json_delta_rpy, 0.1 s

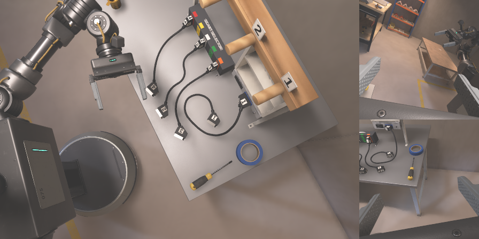R 291 -412 1211, 81 30 -51, 41 -90 12, 110. L 466 100 1261, -6 -99 -11, -97 3 23, 110. Base. Camera 555 -103 1963, 6 14 -99, 94 -33 1

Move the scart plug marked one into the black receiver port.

{"base": {"forward": 4.8, "left": 0.0, "turn_left": -1.4}}
